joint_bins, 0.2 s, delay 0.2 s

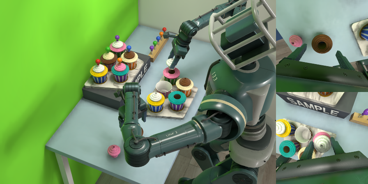R joints 88 69 -89 133 77 -74 36, 392 -217 142, 30 16 -94, 49 -87 1, 55. L joints 88 51 -92 115 88 -88 34, 406 195 111, -1 1 -100, -51 -86 0, 99. Torso joints 366. Base. Camera -69 1121 1381, 30 -63 -72, -91 -42 -2

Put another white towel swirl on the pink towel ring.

121 127 125 128 119 133 130 121 122 126 125 126 121 133 128 228 128 128 128 128
